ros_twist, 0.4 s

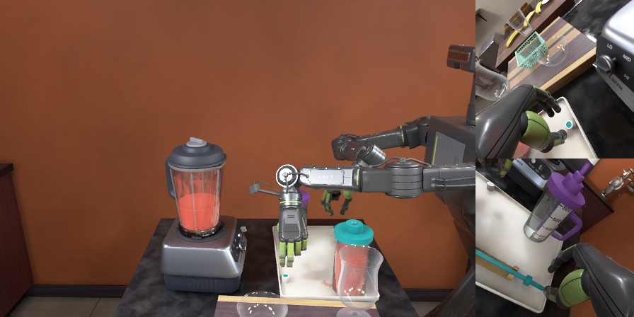R 434 -37 1011, 0 0 -100, 99 -11 0, 22, tips 15 29 125, 23 66 126, 6 66 125, -10 41 66, -21 39 60. L 651 219 1003, -1 -6 -100, -9 -99 6, 30, tips 15 -24 125, 24 -69 125, 6 -70 125, -10 -40 66, -22 -39 60. Base. Camera 815 1151 1604, -4 -95 -31, -100 4 -1

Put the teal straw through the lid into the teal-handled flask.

right_twist: {linear: {x: -0.001, y: 0.000, z: -0.072}, angular: {x: 0.00, y: -0.03, z: 0.05}}
right_gripper: {position: 0.023}
right_thumb: {thumb_x: 0.000, thumb_y: 0.000, thumb_z: 0.000}
right_index: {index_x: 0.000, index_y: 0.000, index_z: 0.000}
right_middle: {middle_x: 0.000, middle_y: 0.000, middle_z: 0.000}
right_ring: {ring_x: 0.000, ring_y: 0.000, ring_z: 0.000}
right_little: {little_x: 0.000, little_y: 0.000, little_z: 0.000}
left_twist: {linear: {x: -0.001, y: 0.002, z: -0.062}, angular: {x: -0.02, y: -0.02, z: 0.09}}
left_gripper: {position: 0.030}
left_thumb: {thumb_x: 0.000, thumb_y: 0.000, thumb_z: 0.000}
left_index: {index_x: 0.000, index_y: 0.000, index_z: 0.000}
left_middle: {middle_x: 0.000, middle_y: 0.000, middle_z: 0.000}
left_ring: {ring_x: 0.000, ring_y: 0.000, ring_z: 0.000}
left_little: {little_x: 0.000, little_y: 0.000, little_z: 0.000}
cmd_vel: {linear: {x: 0.000, y: 0.000}, angular: {z: 0.000}}
